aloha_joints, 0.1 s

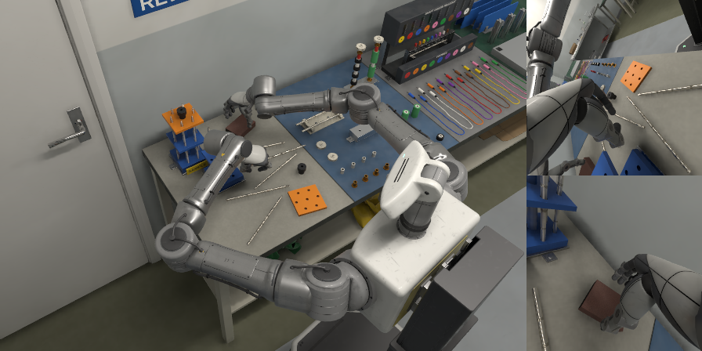R joints 80 35 -83 62 67 -47 44, 874 -149 58, 0 0 -100, 98 19 0, 80, tips 11 3 134, 25 99 135, 7 99 136, -11 100 131. L joints 71 43 -58 104 104 -64 -61, 611 0 117, 26 -17 -95, 55 84 0, 8, tips 17 -33 122, 18 -69 124, 7 -47 80, -11 -43 71. Torso joints 639. Base. Camera -166 670 1362, 46 -42 -78, -67 -75 1
[1.246, 0.755, -1.016, 1.808, 1.814, -1.119, -1.057, 0.08, 0.017, -0.033, 0.122, 0.018, -0.069, 0.124, 0.007, -0.047, 0.080, -0.011, -0.043, 0.071, 1.393, 0.617, -1.447, 1.084, 1.168, -0.816, 0.762, 0.77, 0.011, 0.003, 0.134, 0.025, 0.099, 0.135, 0.007, 0.099, 0.136, -0.011, 0.100, 0.131, 0.639, 0.000, 0.000, 0.000]

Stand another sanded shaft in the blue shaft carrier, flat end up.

[1.267, 0.687, -1.032, 1.721, 1.913, -1.250, -1.158, 0.08, 0.017, -0.033, 0.123, 0.018, -0.068, 0.124, 0.007, -0.047, 0.080, -0.011, -0.044, 0.071, 1.393, 0.617, -1.447, 1.085, 1.169, -0.816, 0.762, 0.78, 0.011, 0.002, 0.134, 0.025, 0.100, 0.136, 0.007, 0.099, 0.136, -0.011, 0.100, 0.131, 0.639, 0.000, 0.000, 0.001]
